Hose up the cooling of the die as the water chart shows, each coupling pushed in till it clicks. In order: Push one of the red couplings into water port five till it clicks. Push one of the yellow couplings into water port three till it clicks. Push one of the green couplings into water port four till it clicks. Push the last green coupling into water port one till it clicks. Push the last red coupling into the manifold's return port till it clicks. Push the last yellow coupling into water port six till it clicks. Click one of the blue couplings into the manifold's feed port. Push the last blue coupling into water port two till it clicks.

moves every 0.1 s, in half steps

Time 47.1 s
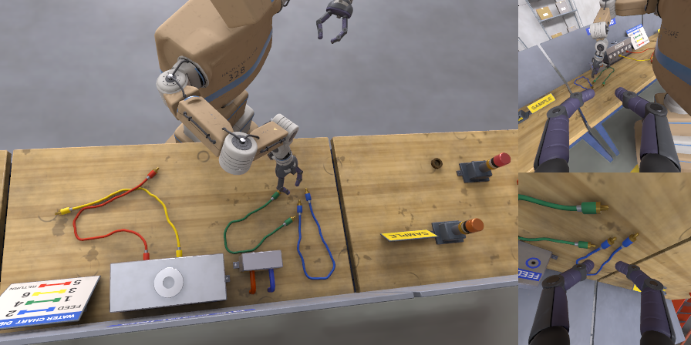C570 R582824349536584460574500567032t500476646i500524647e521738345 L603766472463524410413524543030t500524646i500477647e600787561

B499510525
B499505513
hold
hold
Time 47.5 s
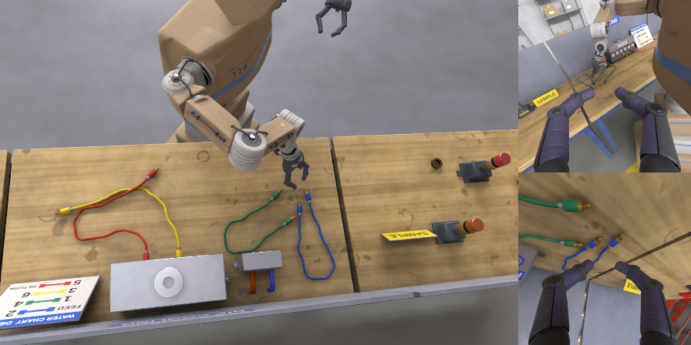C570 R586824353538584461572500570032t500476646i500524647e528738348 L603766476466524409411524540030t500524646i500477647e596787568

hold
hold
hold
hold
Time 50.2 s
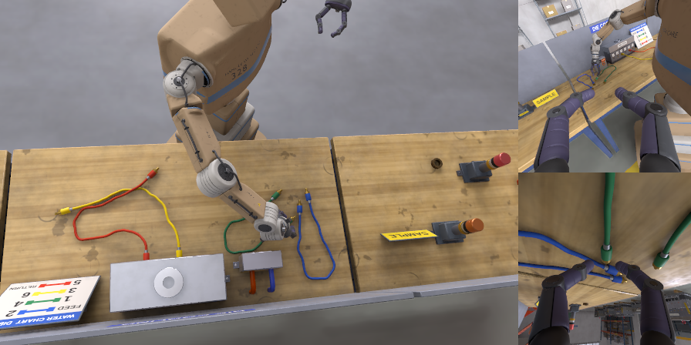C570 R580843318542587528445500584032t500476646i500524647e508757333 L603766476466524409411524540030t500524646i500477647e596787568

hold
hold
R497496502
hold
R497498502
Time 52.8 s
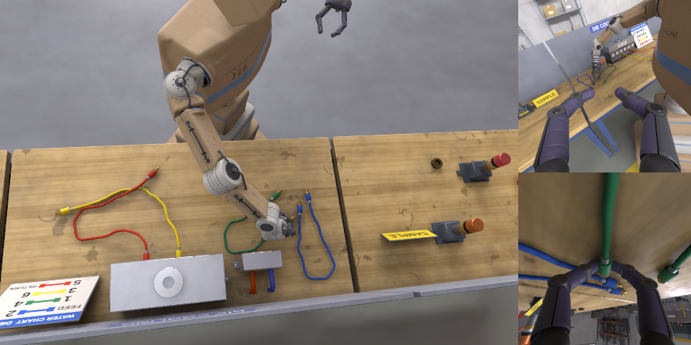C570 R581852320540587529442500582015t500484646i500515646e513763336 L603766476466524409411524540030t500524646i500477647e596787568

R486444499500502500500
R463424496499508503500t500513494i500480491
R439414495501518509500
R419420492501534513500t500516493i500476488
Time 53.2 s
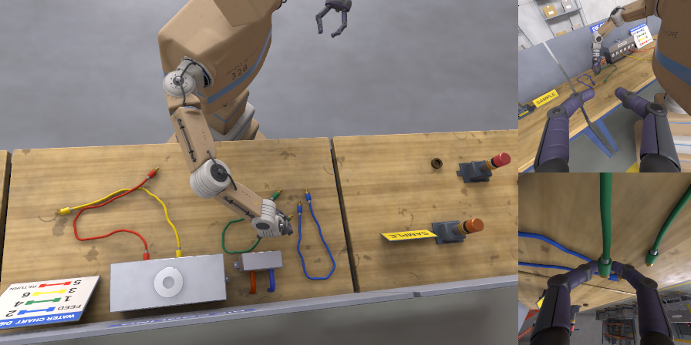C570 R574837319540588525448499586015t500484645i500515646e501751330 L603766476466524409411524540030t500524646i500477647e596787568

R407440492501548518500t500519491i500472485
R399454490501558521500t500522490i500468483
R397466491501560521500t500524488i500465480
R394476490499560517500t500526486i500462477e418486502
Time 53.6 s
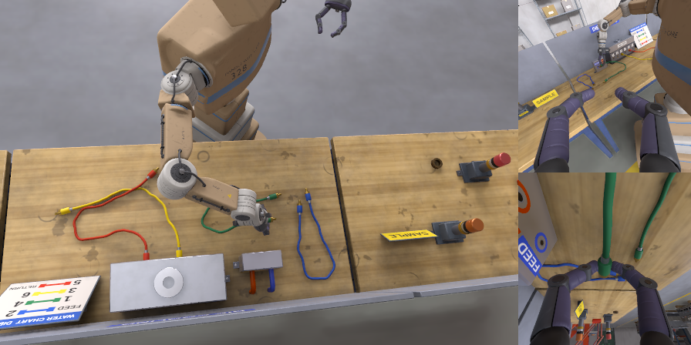C570 R553827317535593509487495599014t500484645i500515646e479744327 L603766476466524409411524540030t500524646i500477647e596787568

R393482489498562515500
R393486489497564511500
R392492490496564509500
R392494490492564507500
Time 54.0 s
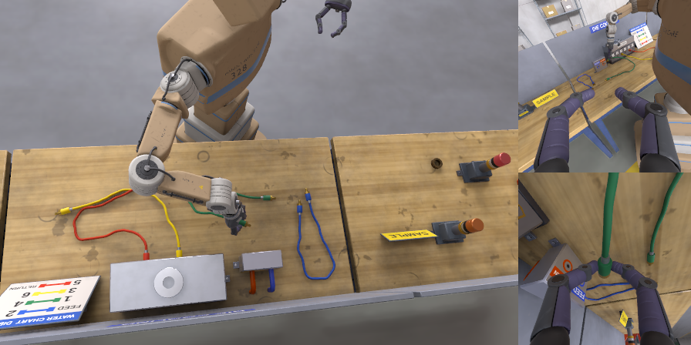C570 R530825314528596492534498594013t500485645i500515646e459745330 L603766476466524409411524540030t500524646i500477647e596787568

R393496489491562505500
R393500489491562501500
R395502488490562499500
R394504486489564497500
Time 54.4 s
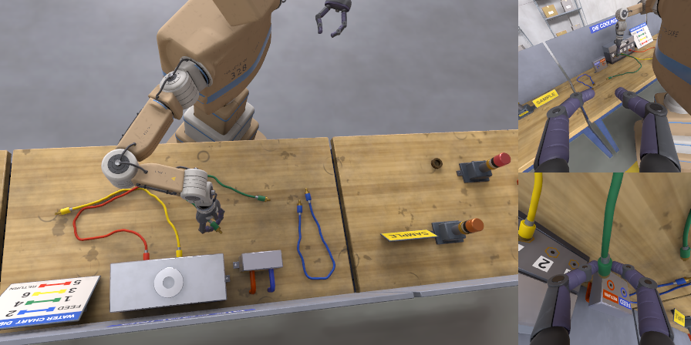C570 R507825310520594474572504569013t500485645i500515646e442754337 L603766476466524409411524540030t500524646i500477647e596786568

R396508485487562494500e435528543
R392510483486562492500e431516552
R393512480485558490500e437502558
R394522474485550490500e434496565
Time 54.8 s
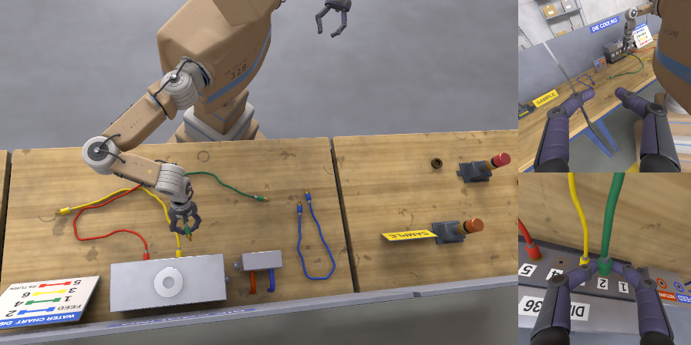C570 R484827306510590458595503530013t500485645i500515646e427758348 L603766476466524409411524540030t500524646i500477647e596786568

R399530471488536491500
R423536469492520495500
R447542469
R472534477
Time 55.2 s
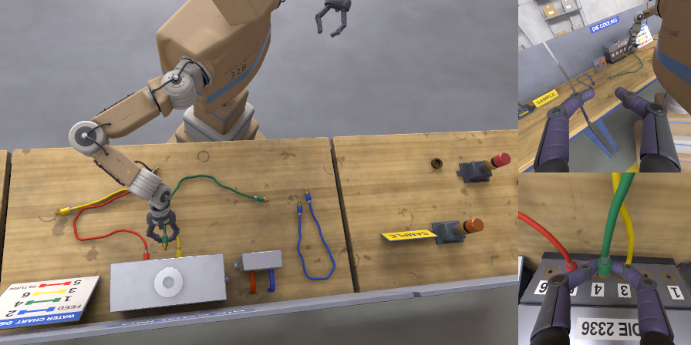C570 R467835299505587451599500512013t500485645i500515646e418759359 L603766476466524409411524540030t500524646i500477647e596786568

R490520487
hold
R501500502t500523488i500465479
Rt500517492i500473486
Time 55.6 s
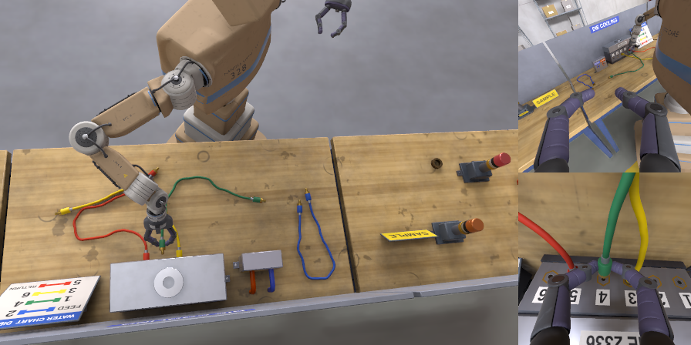C570 R465838297505587451599501512013t500485645i500515646e418760359 L603766476466525409411524540030t500524646i500477647e596786568

Rt500511496i500481492
Ri500482493
hold
R501496502i500482492
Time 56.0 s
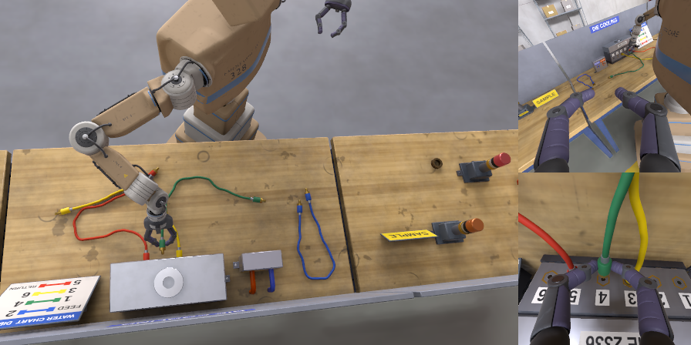C570 R466839297506587451599501512015t500484646i500515646e418760359 L603766476466525409411524540030t500524646i500477647e596786568

R504496502
hold
hold
R498498501
hold
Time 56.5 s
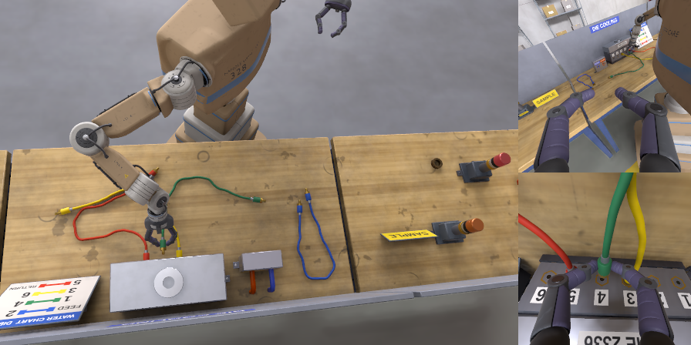C570 R466839297506587451599500512015t500484646i500515646e419760359 L603766476466525409411524540030t500524646i500477647e596786568

hold
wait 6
R500498496502502499500
R500500488504502500500
R500500484
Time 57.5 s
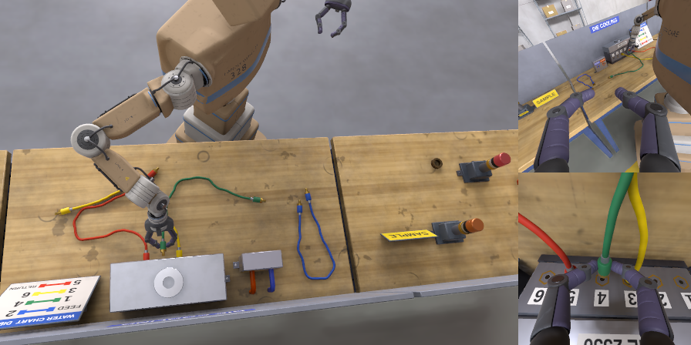C570 R466839295505588453599500511015t500484646i500515646e420759357 L603766476466525409411524540030t500524646i500477647e596786568

R498500485503502501500
R498498489
R498498492
R500498493
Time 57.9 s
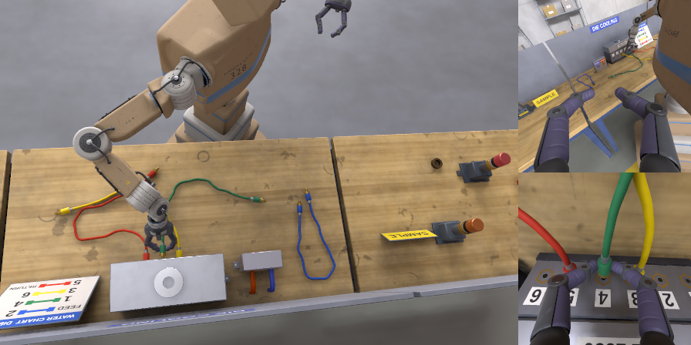C570 R466839292505589454599500510015t500484646i500515646e421759355 L603766476466525409411524540030t500524646i500477647e596786568

R500498493
R499496491
R499496491
R500496488
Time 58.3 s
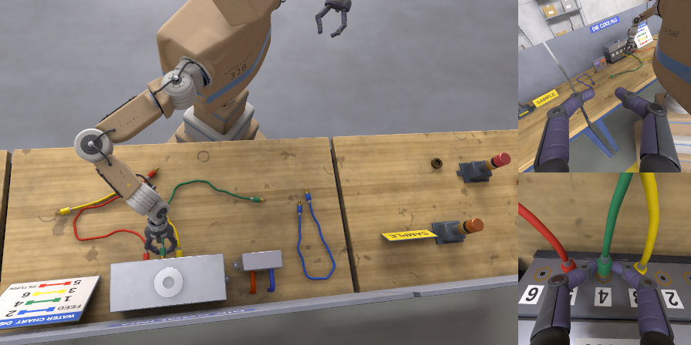C570 R466839290505589454599500510015t500484646i500515646e422759354 L603766476466525409411524540030t500524646i500477647e596786568

R500496488
R501496486500500500500
R500496481t500515494i500478490
R500498481t500518492i500474487
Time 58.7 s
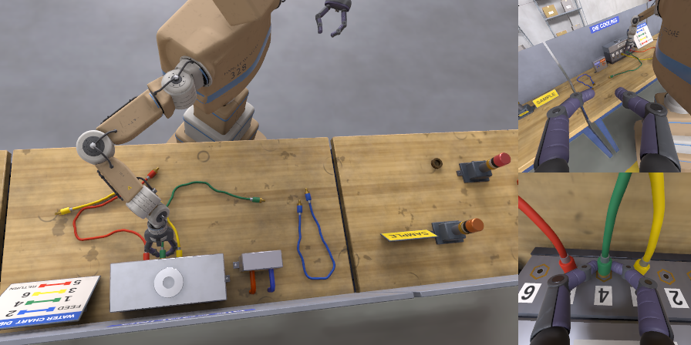C570 R466839287505589455599500511014t500484646i500515646e424758352 L603766476466524409411524540030t500524646i500477647e596786568

R501496478t500521490i500471484
Rt500523489i500467482
Rt500525487i500464479
Rt500526486i500462477
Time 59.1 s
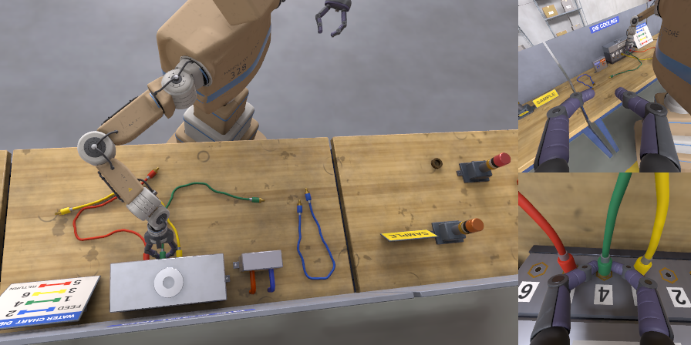C570 R467839286504589455599501511013t500485645i500515646e425758351 L603766476466524409411524540030t500524646i500477647e596786568

R501496490
hold
R500496493
R501496497
R500496500e496506505
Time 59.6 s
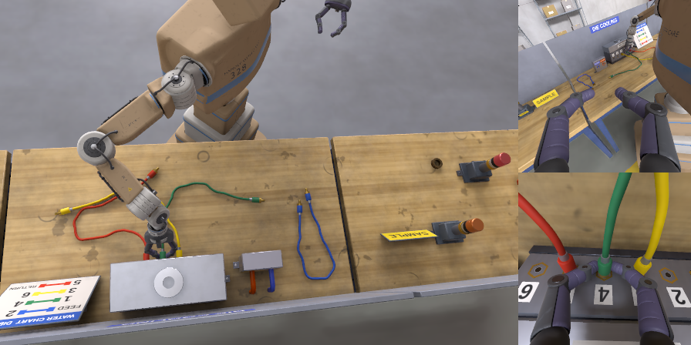C570 R467839286505589454599500511013t500485645i500515646e425758351 L603766476466524409411524540030t500524646i500477647e596786568

R500496504e494506506
Re498506504
Rt500524488i500465480
Rt500518492i500473486
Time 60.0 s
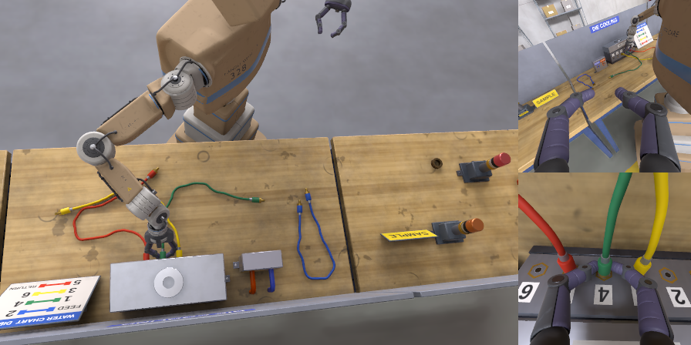C570 R467839286505589454599500510014t500484645i500515646e424759352 L603766476466525409411524540030t500524646i500477647e596786568

Rt500517493i500474488
Rt500511496i500482493
hold
R498496504t500512495
Ri500482492
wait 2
Rt500506498i500490497
Rt500499500i500499500
Rt500498500i500502500
Rt500496500i500504500
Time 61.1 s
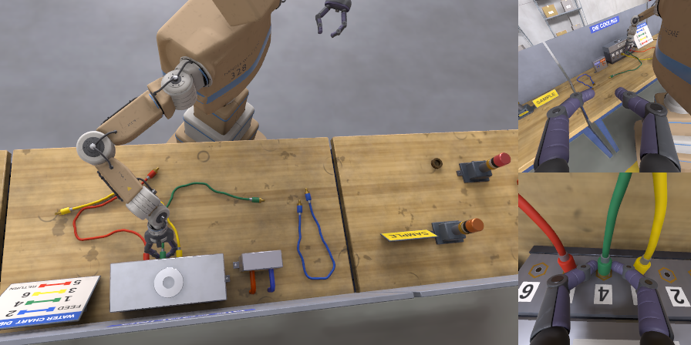C570 R467839287505589454599500511018t500482646i500517647e424759352 L603766476466525409411524540030t500524646i500477647e596786568

Rt500494500i500506500
Ri500506500
Ri500504500
hold
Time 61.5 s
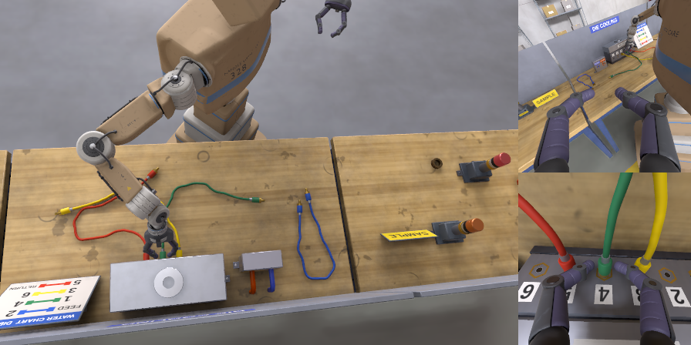C570 R467839287505589454599500511030t500476646i500523647e424759352 L603766476466525409411524540030t500524646i500477647e596786568

hold
hold
R503474510
R514450520500498500500
R540442537503490501500
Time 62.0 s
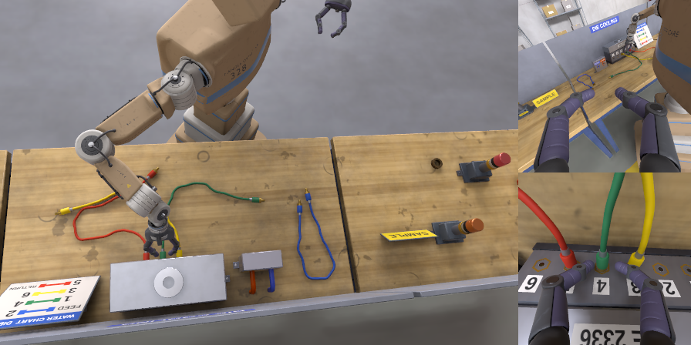C570 R468834289505589454599500511031t500476646i500523647e423759353 L603766476466525409411524540030t500524646i500477647e596786568

R566444549505480501500
R581460554506468503500e522474471
R592476557508456505500e531472466
R594488561508450502500e532486467
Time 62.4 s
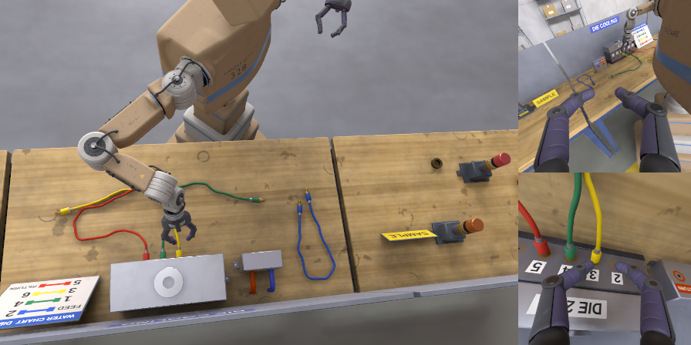C570 R485826300513591460594502534031t500476646i500523647e428754348 L603766476466524409411524540030t500524646i500477647e596786568

R594490561507448500500e534494468
R590494561506448499500e534500471
R591494563505448497500
R591496563502448496500
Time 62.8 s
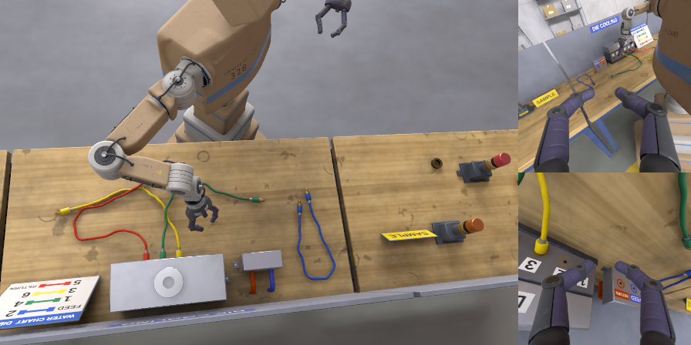C570 R506825314527592471574500567031t500476646i500523647e436754341 L603766476466525409411524540030t500524646i500477647e596786568

R590498561501448495500
R591500563499448494500
R589500564498448492500
R590502561497450490500
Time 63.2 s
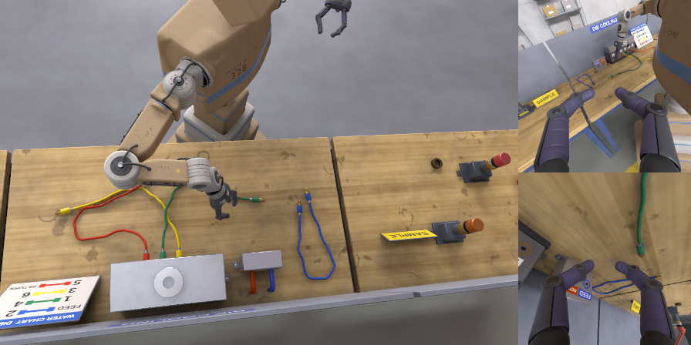C570 R526825327539591483543498590031t500476646i500523647e446753334 L603766476466525409411524540030t500524646i500477647e596786568

R590508561496450489500
R579528555496458489500e558508480
R568552548497466490500
R543566530496480493500
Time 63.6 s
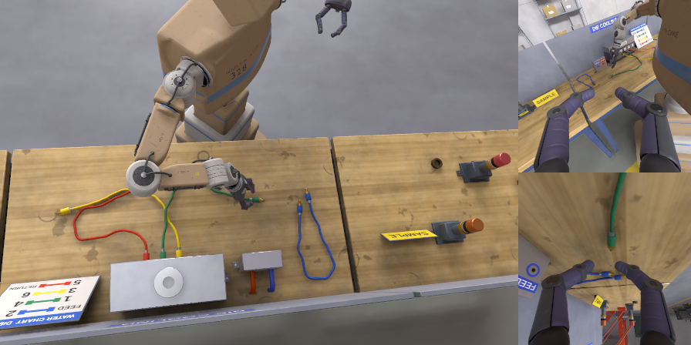C570 R544832340548587495511499599031t500476646i500523647e460756329 L603766476466525409411524540030t500524646i500477647e596786568

R520566514498492497500
R505548504
R497526499
hold
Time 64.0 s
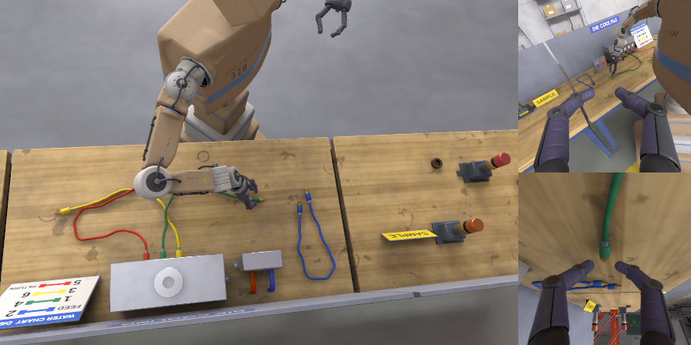C570 R547843342550587496508500600031t500476646i500523647e464760329 L603766476466525409411524540030t500524646i500477647e596787568

R497500499
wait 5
R497498499
hold
hold
hold
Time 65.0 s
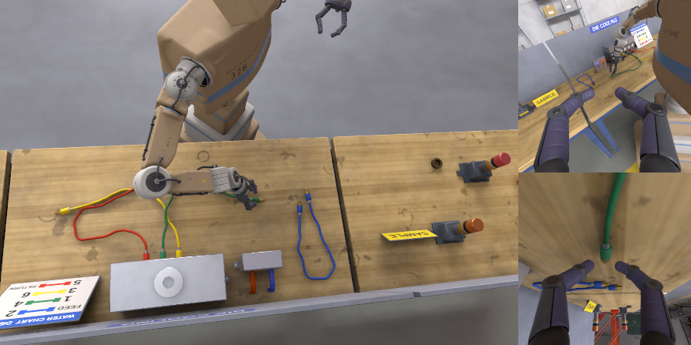C570 R547843341550587496508500600031t500476646i500523647e463761329 L603766476466524409411524540030t500524646i500477647e596786568

R500512500
R504524500
R505530501500498500500
R504532502i500499500
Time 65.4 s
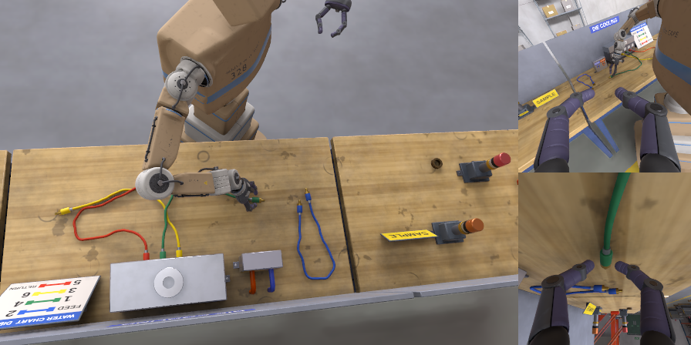C570 R548848341550587496507500600031t500476646i500523647e465763329 L603766476466525409411524540030t500524646i500477647e596786568

R501524502t500504499i500493498
R499512503t500501500i500499500
R498504501t500504499i500494498
Rt500500501i500502501
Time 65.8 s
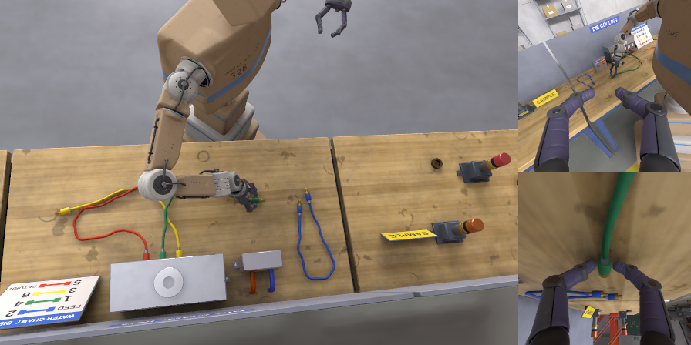C570 R549852342550587497507500600025t500478646i500520646e466765329 L603766476466525409411524540030t500524646i500477647e596787568

hold
Rt500503501i500497501
Rt500505500
Rt500505500i500495500
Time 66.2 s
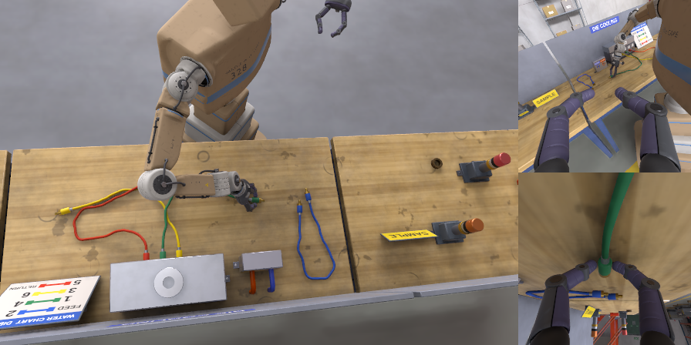C570 R549852341550587496507500600020t500481646i500518647e466765329 L603766476466524409411524540030t500524646i500477647e596787568

Rt500506500i500495500
Rt500505498i500492497
Rt500515493i500477489
R498500501t500525487i500464479
Rt500521490i500469484
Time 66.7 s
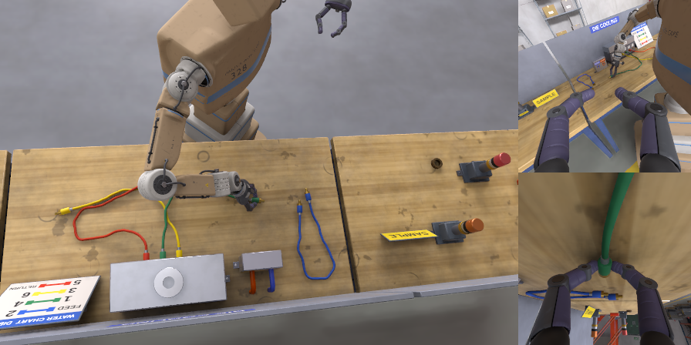C570 R549852341550587496507500600015t500484646i500515646e466765329 L603766476466524409411524540030t500524646i500477647e596786568

Rt500514494i500478490
Rt500512495i500482492
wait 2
R496472498
R490442494501506502500
R477422485503528505500t500514494i500480491
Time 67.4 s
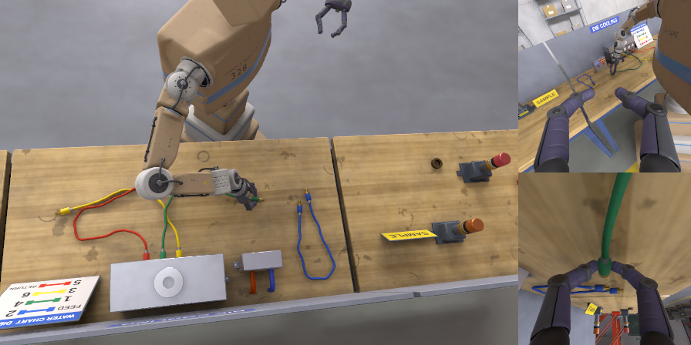C570 R547844340549587495511499599015t500484646i500515646e464762329 L603766476466524409411524540030t500524646i500477647e596787568

R460418472506550510500t500516493i500476489
R444430456504566511500t500519491i500472486
R433450446502574511500t500522489i500469483
R426470442500576507500t500524487i500465480e496478500
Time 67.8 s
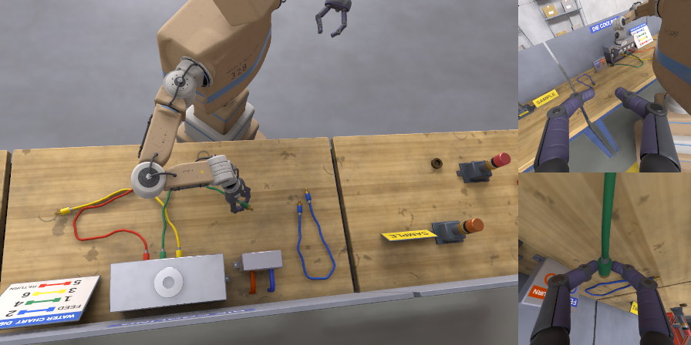C570 R535832330535591477557499582014t500484645i500515646e461756329 L603766476466524409411524540030t500524646i500477647e596787568

R422484439496576505500t500526486i500462477
R421494437494576501500
R425502435492574498500
R427512432488574495500e501498497
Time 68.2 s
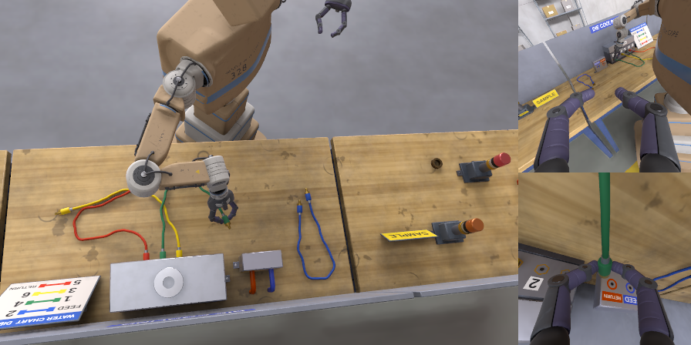C570 R518832316517589458592501540013t500485645i500515646e458754330 L603766476466524409411524540030t500524646i500477647e596786568

R433518430485568495500e510490497
R450526435488548495500
R464532440494526497500
R477526458496512498500
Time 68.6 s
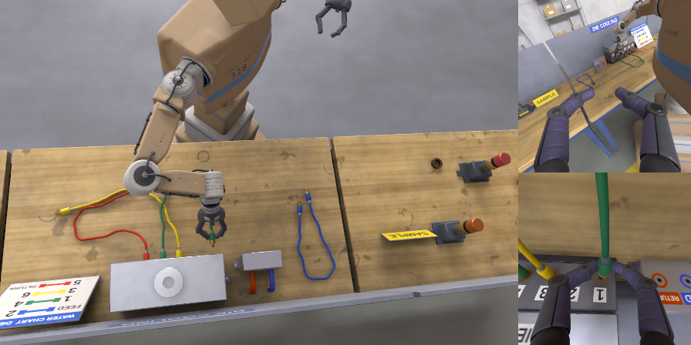C570 R508838302505586449599500510013t500485645i500515646e457754330 L603766476466525409411524540030t500524646i500477647e596786568

R491514477497504499500
R498506492
Rt500520490i500469483
Rt500514494i500477489
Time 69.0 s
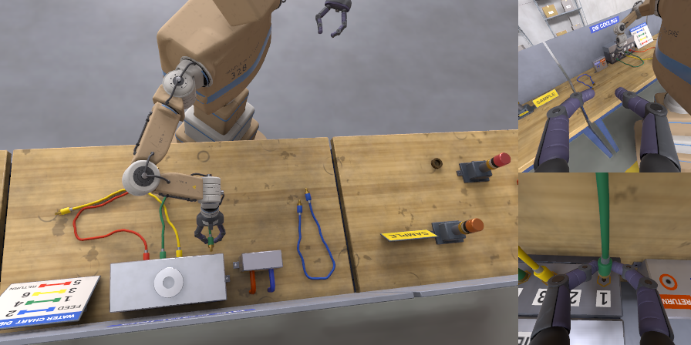C570 R507840300505585448600500509014t500485645i500515646e456755330 L603766476466525409411524540030t500524646i500477647e596786568

R499496503t500511496i500482493
hold
Ri500482492
hold
hold
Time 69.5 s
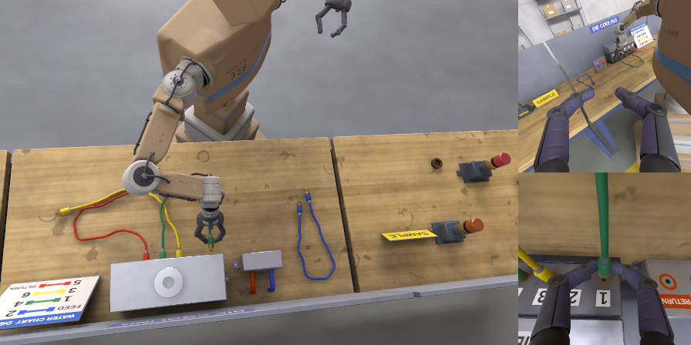C570 R507839300505585448600500510015t500484646i500515646e456755330 L603766476466525409411524540030t500524646i500477647e596786568

hold
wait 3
R498498492503500501500
R500496484507502500500
R501496483507502500500
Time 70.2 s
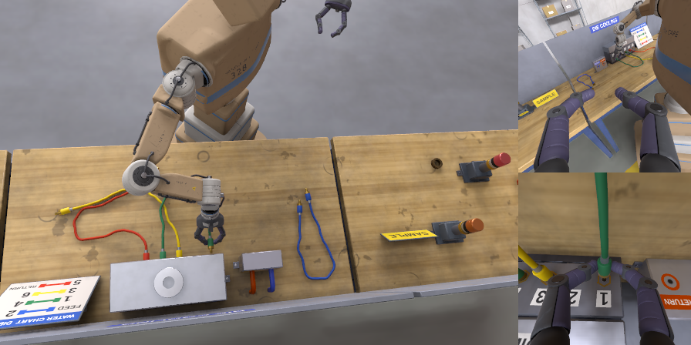C570 R507840298504587450600500509015t500484646i500515646e456755330 L603766476466525409411524540030t500524646i500477647e596786568

R501496486504502500500
R501496490
R499496491
R499496491
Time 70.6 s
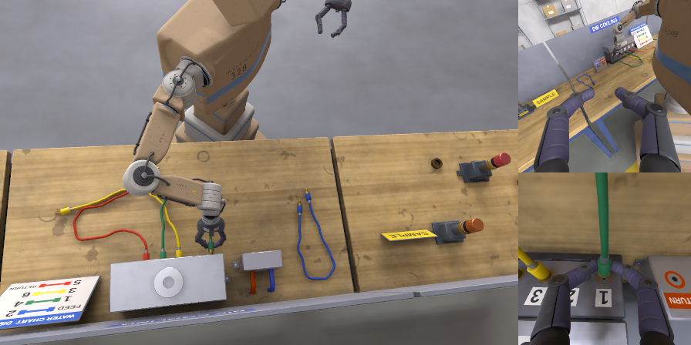C570 R508839295504588452600500508015t500484646i500515646e457754330 L603766476466525409411524540030t500524646i500477647e596786568

R499496491
R500496488
R499498487
R501496486t500514494i500480491
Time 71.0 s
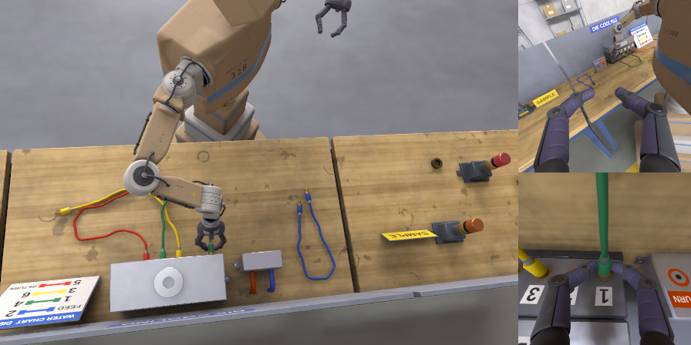C570 R508839293504588452600500508015t500484646i500515646e457755330 L603766476466524409411524540030t500524646i500477647e596786568

R501496483t500517493i500476489
R500498481t500519491i500473486
R499498479t500522489i500469483
R500496481t500524488i500466481
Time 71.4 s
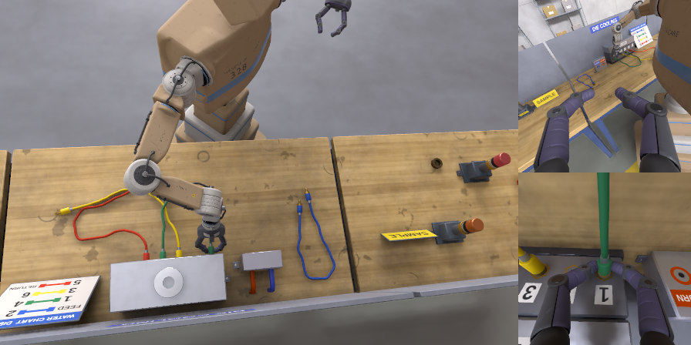C570 R508839291504588453600500508014t500484645i500515646e457755330 L603766477466524409411524540030t500524646i500477647e596786568

Rt500527486i500463478
Rt500526486
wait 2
R499496494
R499496498
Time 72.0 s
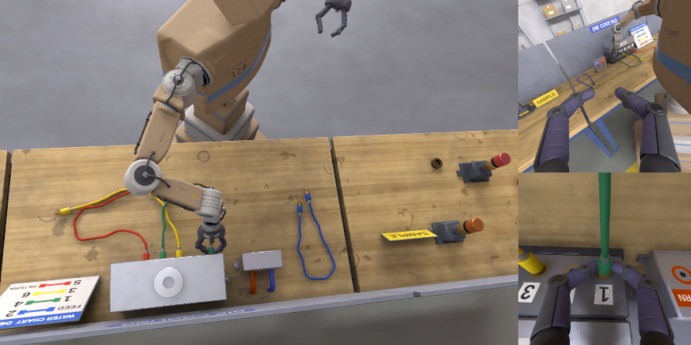C570 R508839290504588453600500508013t500485645i500515645e458755330 L603766476466524409411524540030t500524646i500477647e596786568

R498496501
R499496505
hold
hold
